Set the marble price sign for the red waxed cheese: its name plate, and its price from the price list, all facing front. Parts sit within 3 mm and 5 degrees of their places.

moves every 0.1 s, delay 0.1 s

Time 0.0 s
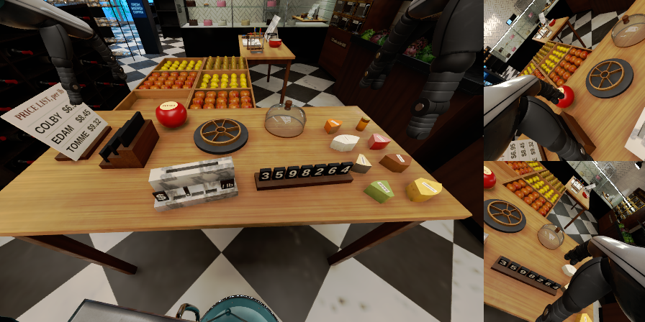C547 R545521299499600500515500599096t515488623i521606624m504606625e609493254 L430531334500600500485500401096t515512623i521394624m504394625e376523277

hold
B498504497
B494514491
B488527482
B483539474
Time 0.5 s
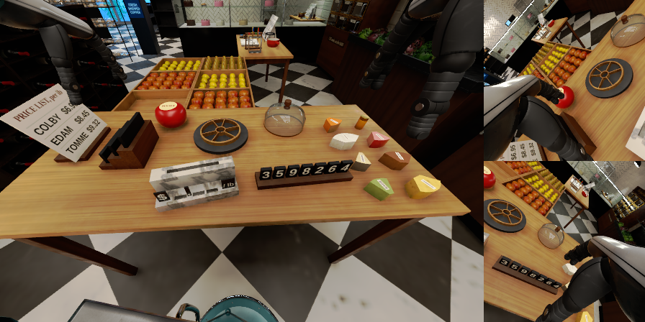C547 R544521299499600499515501599096t515488623i521606624m504606625e609493255 L430530334500600500485500401096t515512623i521394624m504394625e376523276

B480548468
B478553464
B478554463
B479551466
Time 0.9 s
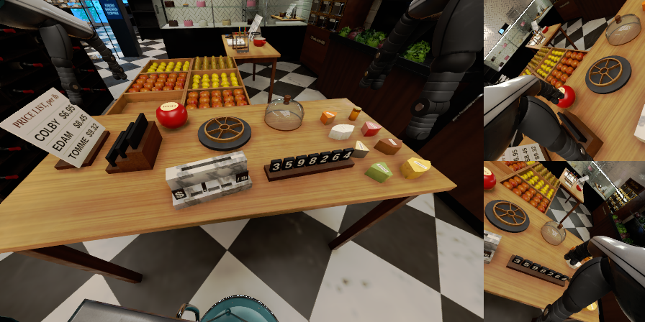C547 R545521299499600500515500599096t515488623i521606624m504606625e611493257 L430531334500600500485500401096t515512623i521394624m504394625e378523276

B482544471
B486534477
B491521485
B496508494
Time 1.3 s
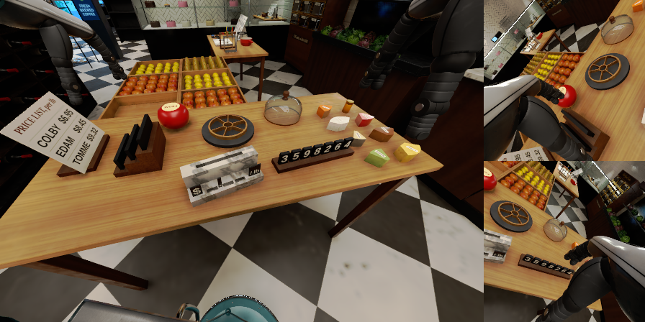C547 R545521299500600500515500599096t515488623i521606624m504606625e610493256 L430531335500600500485500401096t515512623i521394624m504394625e377523277

hold
hold
hold
hold
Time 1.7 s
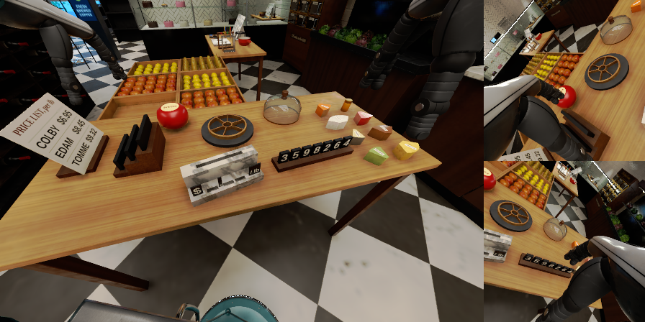C547 R544521299499600500515500599096t515488623i521606624m504606625e609493254 L430531334500600500485500401096t515512623i521394624m504394625e375523277

hold
hold
L495507505501506499500t500498501i500502501m500503500
L490514509503512499500t500492501i500508501m500508500
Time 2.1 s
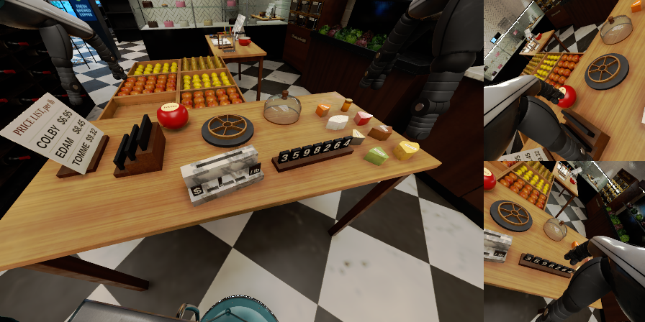C547 R545521299499600500515500599096t515488623i521606624m504606625e609493254 L430531335500600500484500401096t515512623i521394624m504394625e375523277

L488518511504514499500t500489501i500511501m500512500
L489517511504514498500t500488500i500512500m500512500
L489517512503514498500t500488500i500511500m500512500
L488517512503515498500t500488500i500511500m500512500
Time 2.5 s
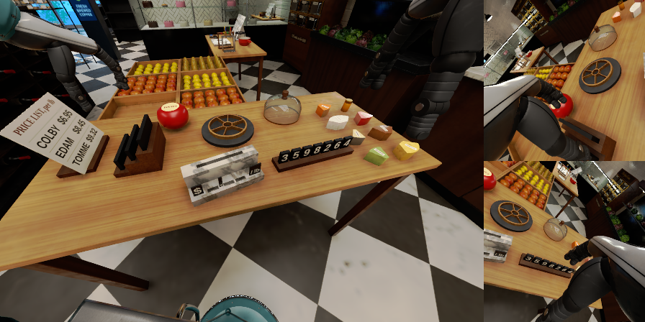C547 R545521299499600500515500599096t515488623i521606624m504606625e609493254 L425538339503600505464505407076t515499624i521408625m504408625e372528271

L488518511503515498500t500486500i500512500m500512500
L489518511503515498500t500488500i500511500m500512500
L489517511503514498500t500490500i500512500m500512500
L489517511503514498500t500491500i500512500m500512500
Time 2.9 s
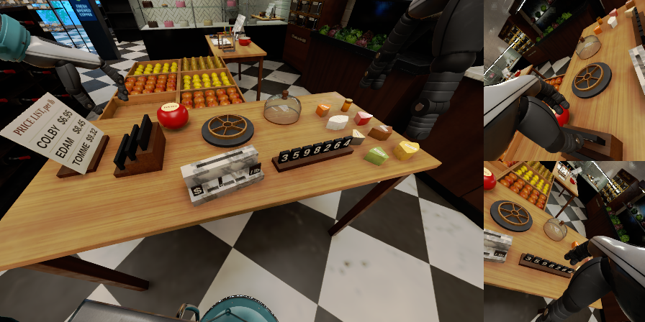C547 R545521299499600500515500599096t515488623i521606624m504606625e609493254 L421545344507599508445510417045t515483624i521423626m504423625e369532267

L488517512503514498500t500491500i500512500m500511500
L488518512503515498500t500490500i500506500m500505500
L488518512503515498500t500497500i500504500m500504500
L489518512503514497500t500496500
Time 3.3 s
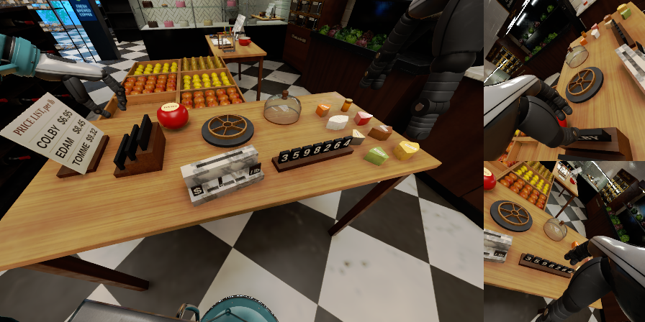C547 R545521299499600500515500599096t515488623i521606624m504606625e609493254 L416553349512599510429515431022t515472625i521435626m504435625e369534267

L489517512503514497500t500496499i500504499m500503499
L488517512502515497500t500498500i500500499m500501500
L488517512502515497500i500499500
L489518511502514497500
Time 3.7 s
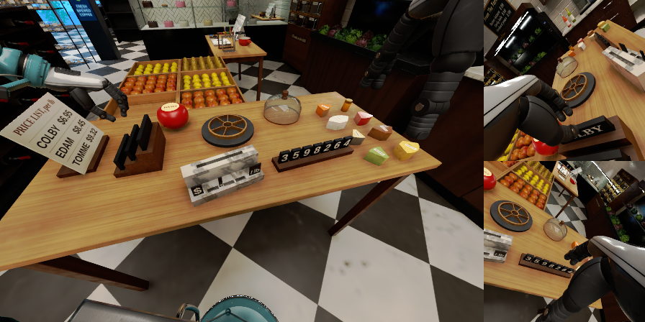C547 R545521299499600500515500599096t515488623i521606624m504606625e609493254 L412560355519598510417521448017t515470624i521438625m504437625e371536271

L489519511502514498500
L489518511502514498500
L490518512502513498500e516502525
L491518510502512498500
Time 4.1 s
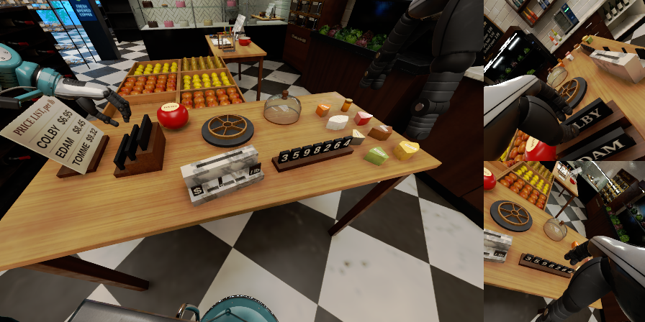C547 R545521299499600500515500599096t515488623i521606624m504606625e609493254 L407567359525596508410526466019t515470624i521436625m504437625e376538280

L493517507501508499500
L496518504500505499500
L498517502500503500500
L498516502501502500500
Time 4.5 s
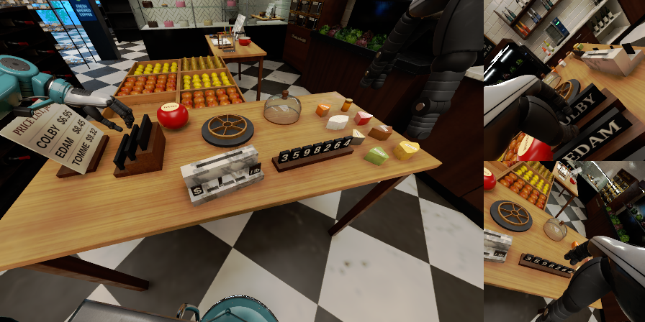C547 R544521299499600500515500599096t515488623i521606624m504606625e609492254 L405575362528596506407529477019t515470624i521436625m504437625e382540288

L499510501
hold
hold
L500508501499500500500
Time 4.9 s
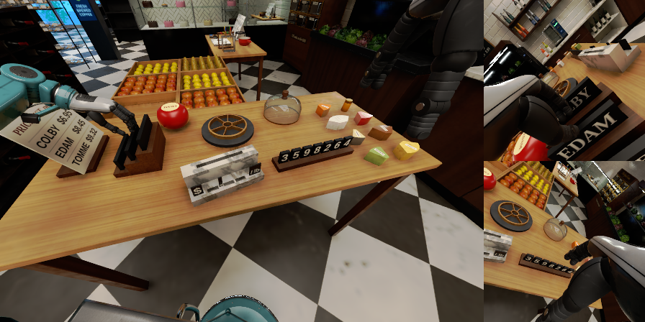C547 R544521299499600500515500599096t515488623i521606624m504606625e609492254 L405578362528596507407529478019t515470624i521436625m504437625e383541289

L500515502
L500516502
L500511501
L500509499
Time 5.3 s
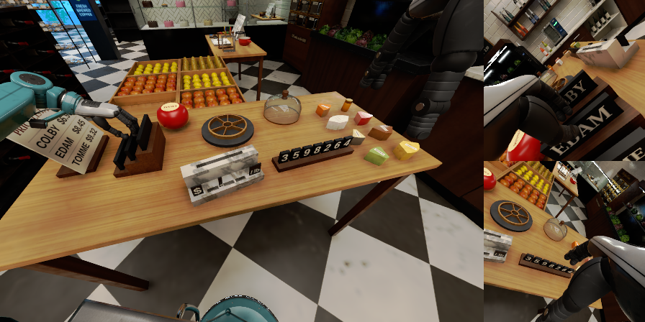C547 R544521299499600500515500599096t515488623i521606624m504606625e609492254 L405583363529596506407529478019t515470624i521436625m504437625e384543290

L500509499
hold
L500502501
hold
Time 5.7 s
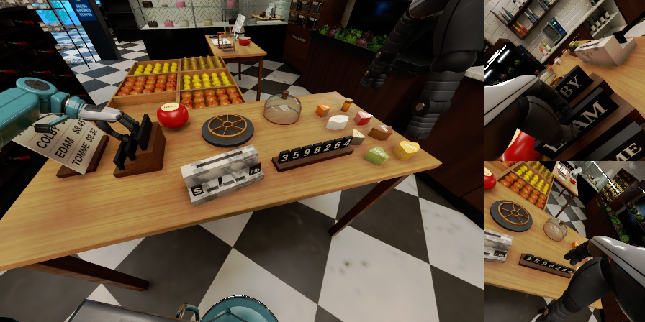C547 R545521299499600500515500599096t515488623i521606624m504606625e609493254 L405586362529596506407529478019t515470624i521436625m504437625e384545290

hold
hold
Lt500495500i500505500m500505500
hold
Lt500495500i500506500m500506500
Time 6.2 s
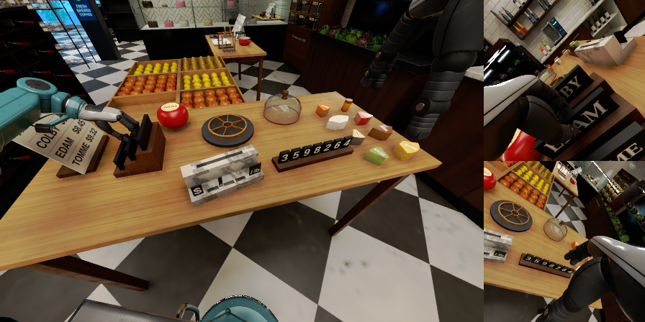C547 R545521299499600500515500599096t515488623i521606624m504606625e609492254 L405586363529596506407529478014t515468625i521439626m504439626e384545290

Li500506500m500501500
Li500502499m500501499
Lt500493497i500503498m500502498
Lt501488496i499505497m500504498
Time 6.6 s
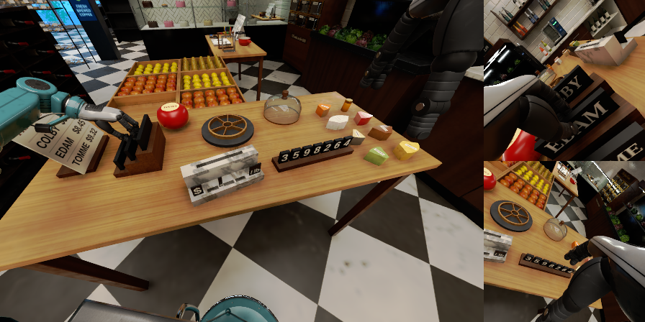C547 R544521299499600500515500599096t515488623i521606624m504606625e609492254 L405586363529596506407529478010t515467625i521442626m504441625e384545290

Lt501487496i499507498
Lm500504499
Li500507498
hold
Li500507497
hold
L500499500
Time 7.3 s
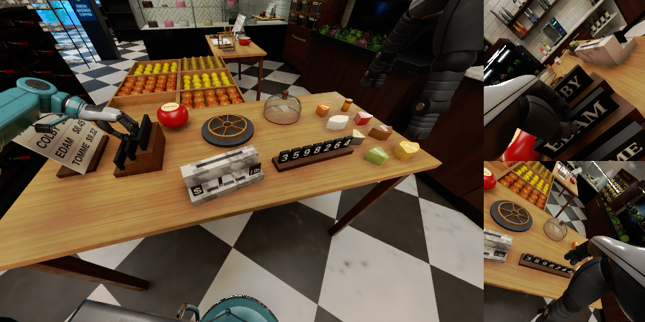C547 R544521299499600500515500599096t515488623i521606624m504606625e609492254 L405586363528596506407529478008t515465624i521442625m504442625e384545290

L500494500
L500487500
L500477500
L501468499
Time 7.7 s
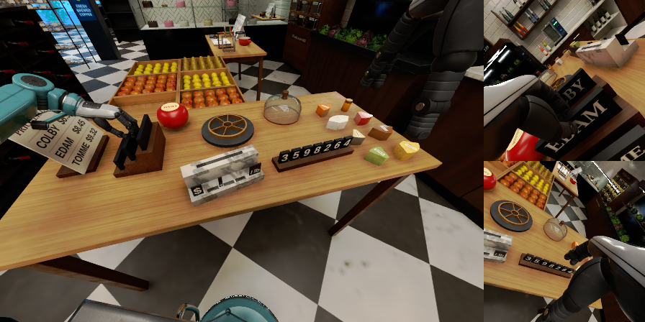C547 R545521299499600500515500599096t515488623i521606624m504606625e609492254 L404583363528596506407529478008t515465624i521442625m504442625e384544290

L505457498500498500500
L510451497500495501500e490481488
L519454494500488501500e481483476
L528463491500482501500e477490469
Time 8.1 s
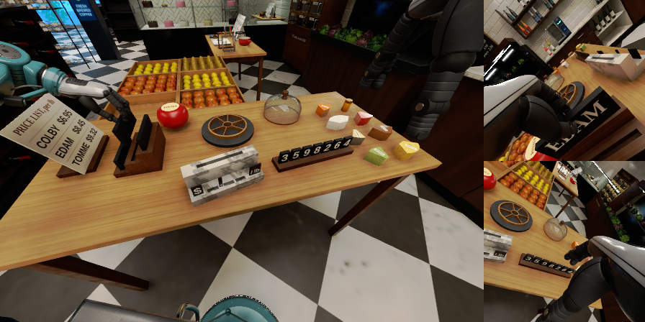C547 R544521299499600500515500599096t515488623i521606624m504606625e609493254 L407565362527596508408528473008t515465624i521442625m504442625e382538288

L535477488500477501500e477496466
L541490487500474501500e480497466
L545499486500472501500
L546503486500472501500
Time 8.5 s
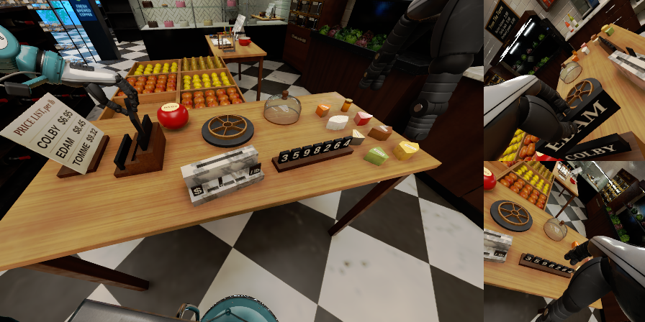C547 R545521299499600499515501599096t515488623i521606624m504606625e609493254 L422557357520597515422525443008t515465624i521443625m504442625e373535274

L547505486500472501500
L547507485500472501500
L547508486499472501500
L548509487499470500500
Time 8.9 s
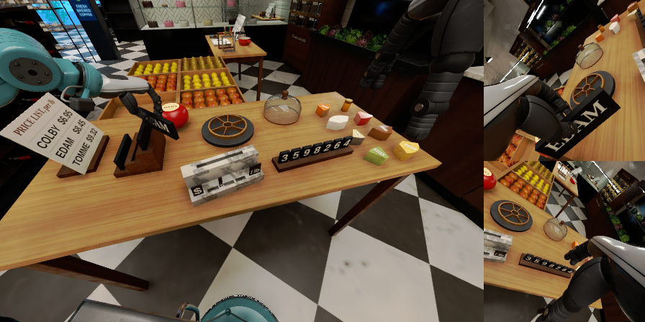C547 R545521299499600500515501599096t515488623i521606624m504606625e609493254 L441560351509597521449523417008t515465624i521443625m504442625e371534272

L551510487499468500500e534490550
L552510486499467501500e550486560
L552509486499466501500
L552510486498466501500e580485558
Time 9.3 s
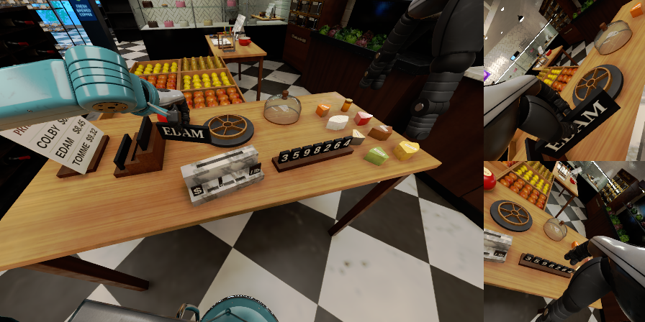C547 R545521299500600500515500599096t515488623i521606624m504606625e609492254 L462564345499598521491521403008t515465624i521443625m504442625e385530291

L553511486498467501500e588478546
L545514487498472502500e581478530
L534518490499478502500e564483516
L519515495500487501500e538491507
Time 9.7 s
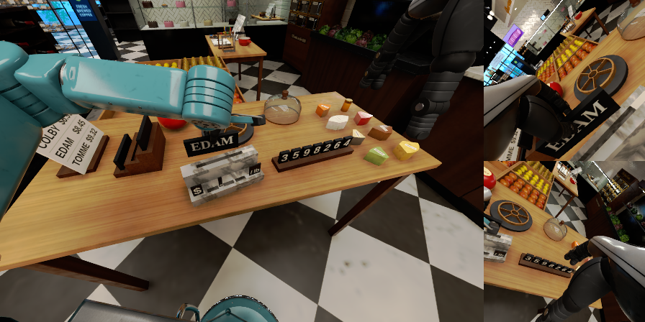C547 R544521298499600500515501599096t515488623i521606624m504606625e608492254 L481569339489598516532519407008t515465624i521443625m504442625e418522310

L507506498500495500500e515493501
Le501499500
hold
hold
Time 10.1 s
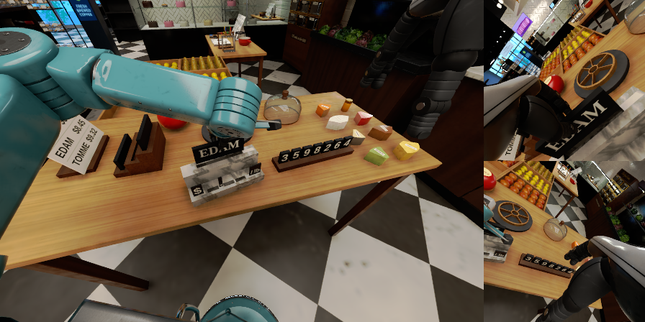C547 R544521299499600500515500599096t515488623i521606624m504606625e609492254 L484572338487598515540519410008t515465624i521443625m504442625e428520312

hold
L501502501499499502500e505497500
L501504502499499504500e509495500
L501505502e507492499
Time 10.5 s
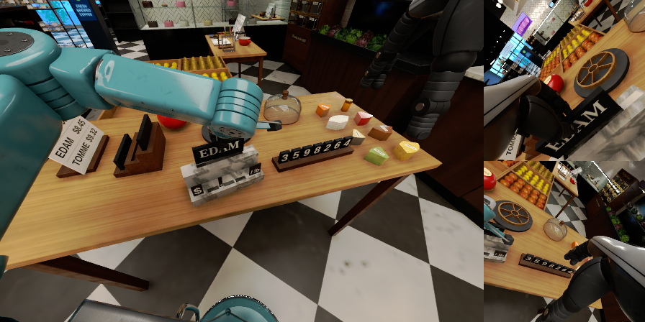C547 R545521299499600500515500599096t515488623i521606624m504606625e609493254 L484573339485598514540519410008t515465624i521443625m504442625e429520312

L500504501e503492498
L500503500e501495499
L500504499e503496499
L501505500e503495499
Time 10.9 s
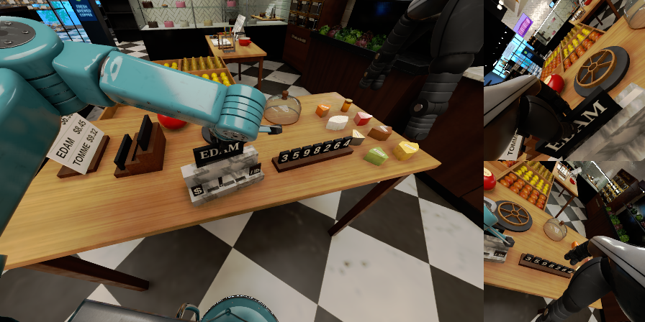C547 R545521299499600500515500599096t515488623i521606624m504606625e609492255 L484575339483598514540520410008t515465624i521443625m504442625e431517311

L502502501e504492498
L501504500e505496499
L500503501e503493499
L499504500500500498500e499495498
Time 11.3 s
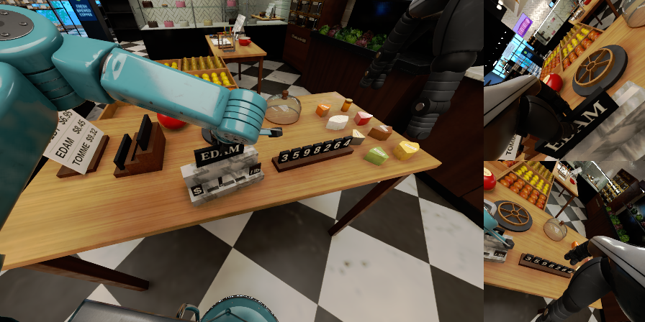C547 R544521299499600500515500599096t515488623i521606624m504606625e609493254 L485577339483598514540520410008t515465624i521443625m504442625e432515311

L498505498501500496500e495496498
L497506498502500496500e494499499
L497505499502500497500i499506498m500505498
L499503500
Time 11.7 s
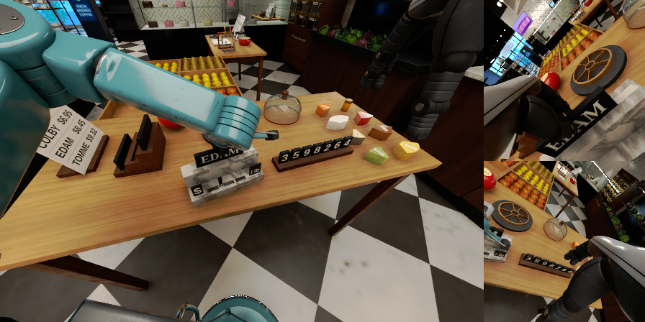C547 R545521299499600500515500599096t515488623i521606624m504606625e609492254 L484579339488598516540520411008t515465624i521443625m504442625e431513310

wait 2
Lt501491497i500504498m501503498
Lt500497499i500502499m500501499
Lt500501500i500499500m500499500
Lt500501500i500499500m500499500
Lt500502500i500498500m500498500
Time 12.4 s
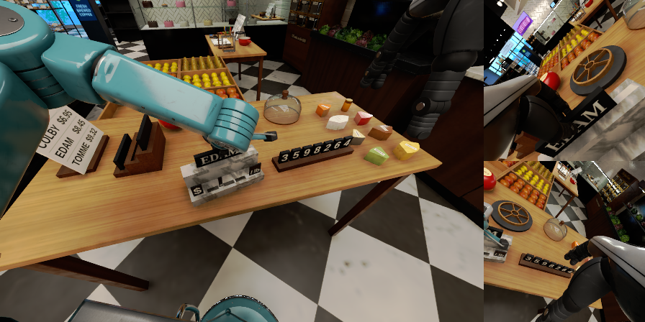C547 R544521298499600500515500599096t515488623i521606624m504606625e609492254 L484579339489598516541520411011t515467625i521441625m504441625e430514310

Lt500502500i500498500m500497500
Lt500505500i500495500m500494500
Lt500504500
hold
Li500498501
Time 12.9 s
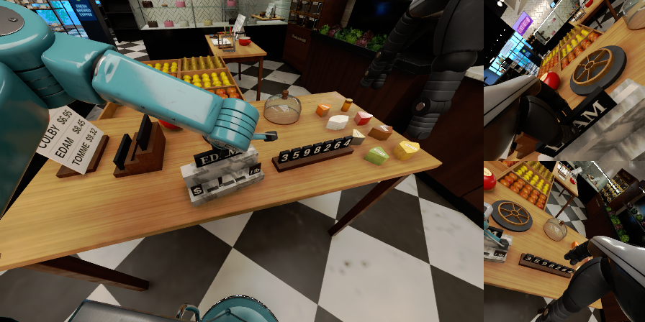C547 R544521298499600500515500599096t515488623i521606624m504606625e609492254 L484579339488598516541520411020t515471625i521437625m504436625e430514310

hold
hold
R504510509501498500500t500505501i500495501m500494500 L500493500t500505500i500495500m500495500
R507520519503496500500t500511501i500489501m500489500 L500485500t500511500i500489500m500489500
R509525524503495500500t500511501i500487501m500488500 L500475500t500515500i500485500m500485500e496482493
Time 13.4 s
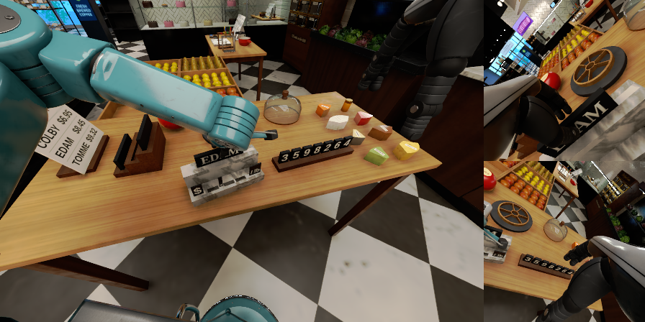C547 R546523301499600501514499599095t515491624i521602625m504603625e610494255 L484577339489598516540520411028t515474625i521432626m504432625e431513310

R509524523503495500500t500512500i500489500m500488500 L499468500e498472488
R509524522503495501500t500512500i500489500m500488500 L494463500500501500500e491470485
R509524523504495501500t500512500i500489500m500488500 L487465499500503500500
R509524524504495500500t500512500i500489500m500488500 L474471499500506500500
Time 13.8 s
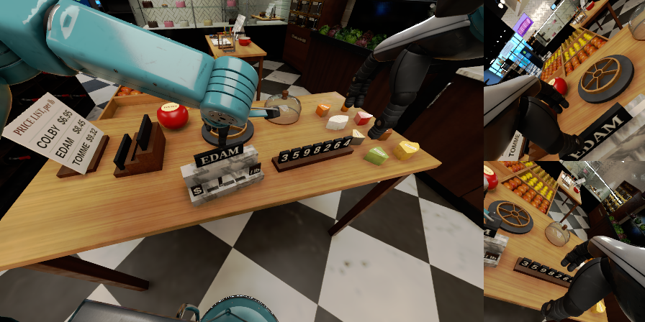C547 R549534311499600505506495600064t515507624i521586626m504586625e614502257 L482564339489598517539520410054t515487624i521419626m504419625e428504306

R509524523503495500500t500511500i500489500m500488500 L462480498500509500500
R508524523503495500500t500510500i500488500m500488500 L454486497500511500500
R509524523504495500500t500509500i500488500m500489500 L452489497500511500500e439508471
R509524523504495500500t500509500i500494500m500495500 L452491497499511500500e440515467
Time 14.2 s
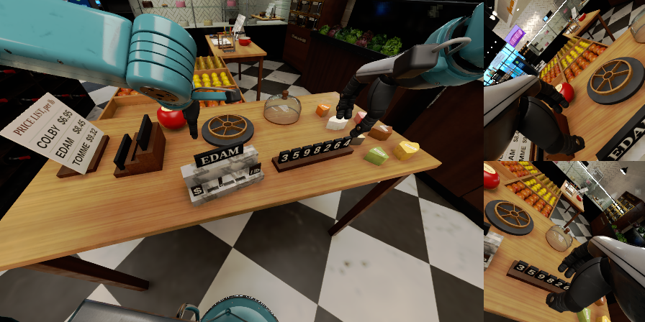C547 R553544321498600509499491600035t515520625i521571626m504571625e618510258 L466556338491598518527520406054t515488624i521419626m504418625e409502298

R509524523503495501500t500503500i500496500m500496500 L452491497499511500500e442524464
R509524523503495501500t500504500 L452491497500511500500
R509524523504495500500t500504499i500496499m500497499 L451490497500511500500
R509524523504495500500t500502500i500500499m500499500e503514502 L451490497500511501500
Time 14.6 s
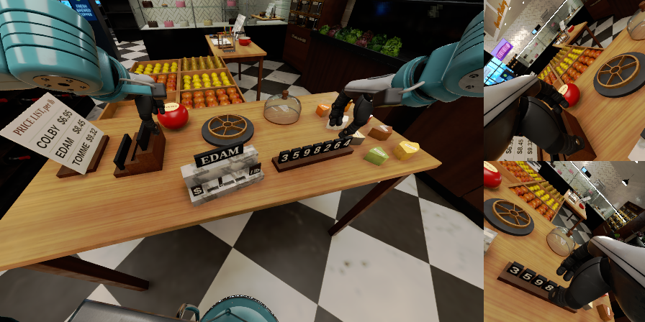C547 R557554331497599514492486599023t515527625i521565626m504566625e621518258 L446552337495598519511519403054t515488624i521419626m504418625e384511283

R509524523503495500500t500501500i500501500e502512502 L452491497500512501500
R509525523503495500500e502513502 L452491498500512500500
R509525523504495501500e500514504 L455491498500511500500
R509524523504495501500 L471494498
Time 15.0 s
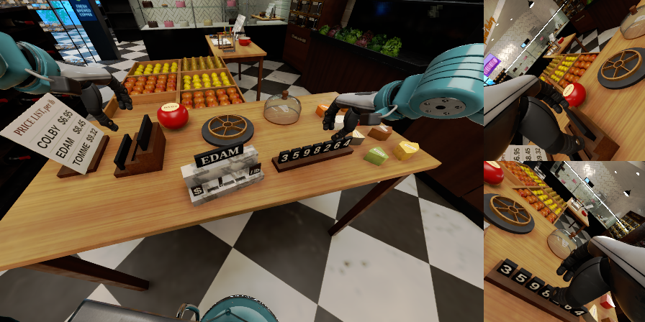C547 R561565341496598518484481597022t515528624i521566625m504565625e622524260 L426548336498598520495520402054t515488624i521419626m504418625e369526265

R510524523503496500500
R510524524503496500500
R509524523504495500500
R508523520504495501500
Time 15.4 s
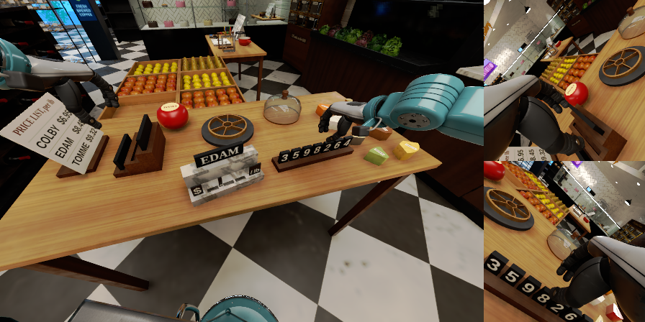C547 R565575351494597522478477595022t515528624i521566626m504565625e621529262 L421547336498598520491520402054t515488624i521419626m504418625e367531259

R507522517503496501500 L500500500500501500500
R506521516502497500500
R505519515502497500500 L500500500500500500500
R504512509
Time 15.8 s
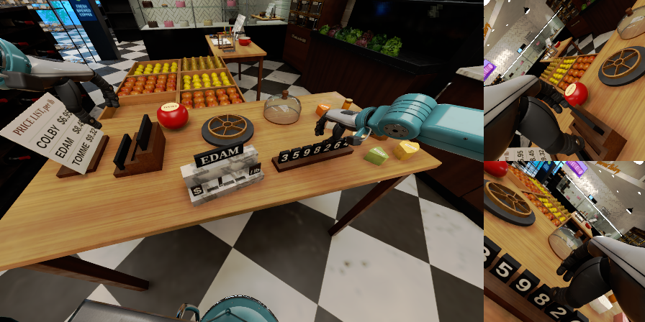C547 R568584358492596525473474592022t515528624i521566626m504565625e620534264 L421547336499598520490520402054t515488624i521419626m504418625e367531259

L500500500
hold
hold
hold
R499507501
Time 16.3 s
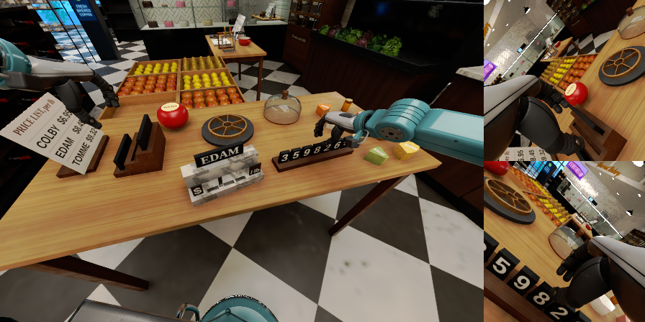C547 R568586360492596526472473592022t515528624i521566626m504565625e619536265 L421547336498598520491520402054t515488624i521419626m504418625e367531259

R499514501501500500500
R500515501
R500512500e499503501
R500510500
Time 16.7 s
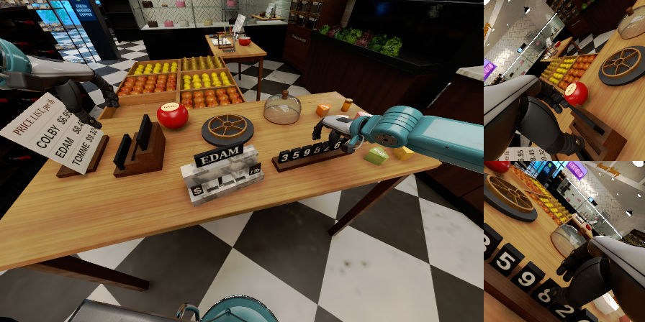C547 R568590360492596527472472592022t515528624i521566626m504565625e619538265 L421547336498598520491519402054t515488624i521419626m504418625e367531259

R500509500
hold
hold
R500500500
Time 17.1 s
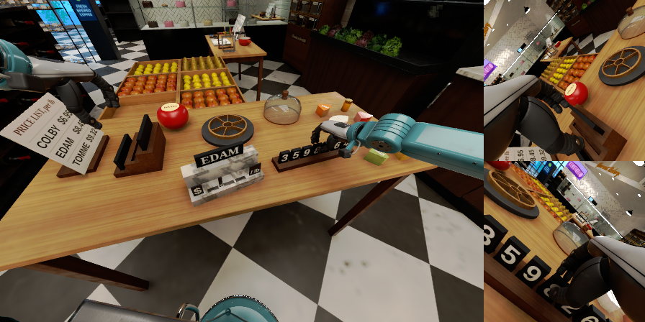C547 R568594360492596527472472592022t515528624i521566626m504565625e619540266 L421547336498598520491519402054t515488624i521419626m504418625e367531259

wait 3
Rt500503500i500497500m500497500
Rt500505500i500495500m500495500
Rt500505500i500494500m500495500
Rt500505500i500494500m500494500
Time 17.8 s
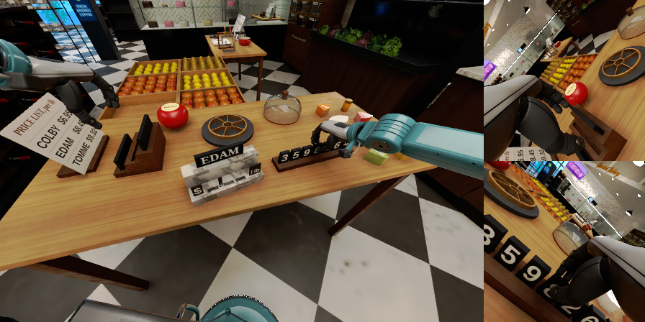C547 R568594360492596527472472592016t515531624i521563626m504562626e619540266 L421547336498598520491520402054t515488624i521419626m504418625e367531259

Rt500504500i500494500m500494500
Rt500499500m500497500
Rt500505498i500497498m500499498
Rt501511496i500495497m500499498
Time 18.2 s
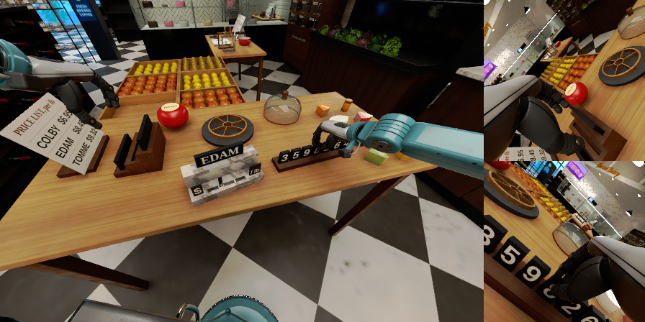C547 R568594360492596527472472592009t515533625i521557626m504557626e619540266 L421547336498598520491520402054t515488624i521419626m504418625e367531259

Rt501515495i499494497m500498498
Rt501512496m500497499
Rt501511497m500496499
hold
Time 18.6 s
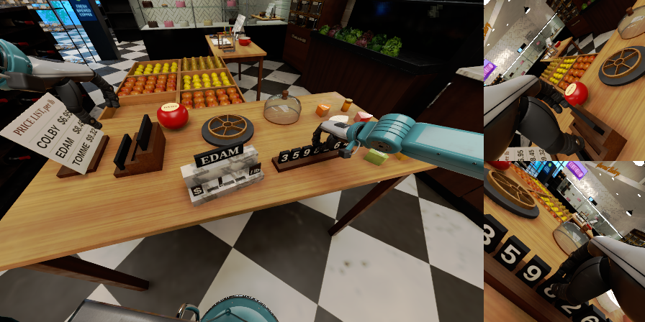C547 R568594360492596527472472592008t515535624i521558625m504558625e619540266 L421547336498598520491519402054t515488624i521419626m504418625e367531259

Ri500493498
hold
R500496500
R500491500
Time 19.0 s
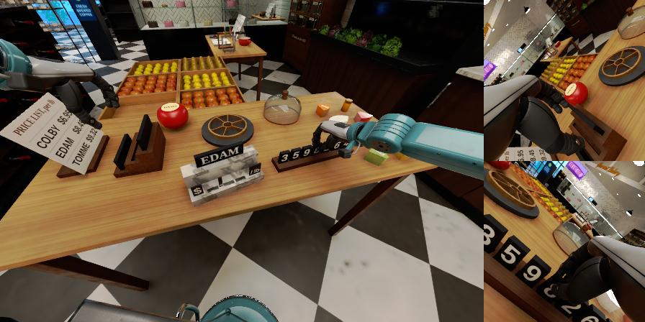C547 R568594360492596527472472592008t515535624i521558625m504558625e619540266 L421547336498598520491520402054t515488624i521419626m504418625e367531259

R500483500
R500474500
R497465499
R492459496
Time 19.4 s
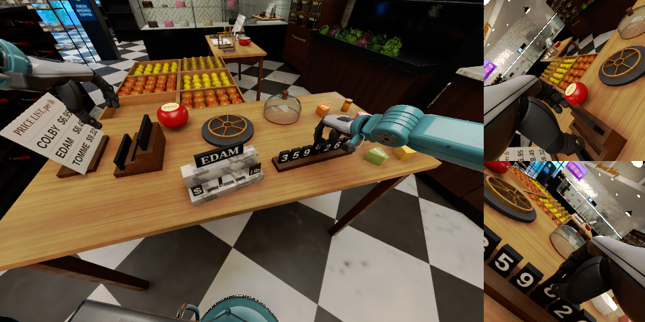C547 R568587360492596527472472592008t515535624i521557625m504558625e619537265 L421547336498598520491519402054t515488624i521419626m504418625e367531259

R478463490499499499500e497481502
R461477482498498499500e492483508
R447490477497498499500e487487514
R443496475497498499500
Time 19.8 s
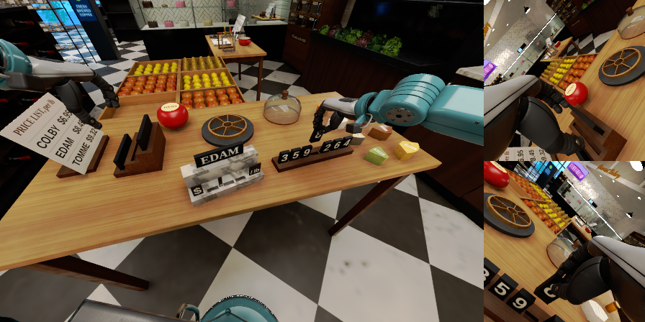C547 R559573356492596526470473592007t515535624i521557625m504558625e618529266 L421547336498598520491519402054t515488624i521419626m504418625e367531259

R442497475497498499500
R442498474497497500500
R442498474498497500500
R442498474498498499500e467490525
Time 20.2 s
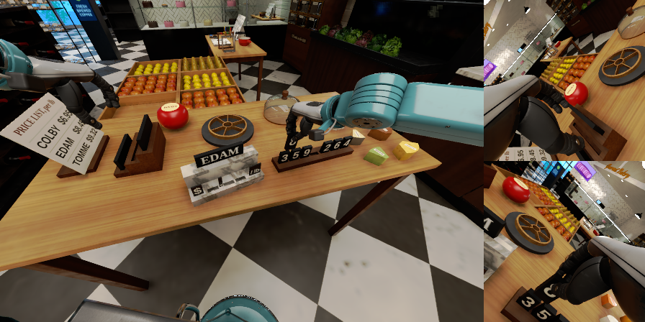C547 R535572346492597521467477592007t515535624i521557625m504558625e610527275 L421547336498598520491519402054t515488624i521419626m504418625e367531259

R442498474498498499500e461487525
R442499474497497499500
R442499475497497499500
R442500475498497499500
